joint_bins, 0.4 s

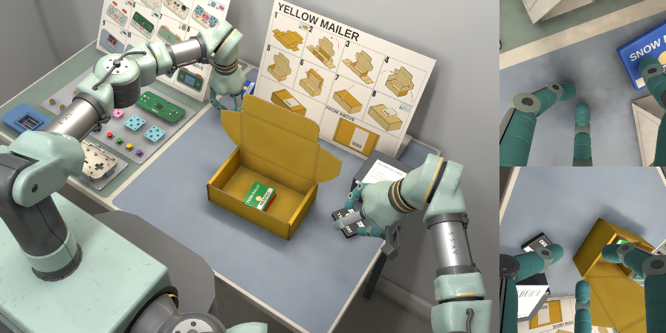R joints 82 61 -66 100 -102 107 93, 471 -265 148, -3 50 -87, -6 87 50, 47, tips 0 -32 147, 27 16 147, -27 16 147. L joints 89 14 -100 37 -114 95 6, 694 204 20, 8 2 -100, 98 20 9, 54, tips 0 73 149, 14 -9 148, -13 -8 148. Torso joints 292. Base. Camera -108 -425 1015, 52 36 -78, 57 -82 0

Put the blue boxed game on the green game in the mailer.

128 127 128 127 128 128 128 84 128 128 128 128 128 128 128 128 128 129 141 128 158 125 126 147 60 128 132 127 122 131 126 133 131 126 128 128 128 128
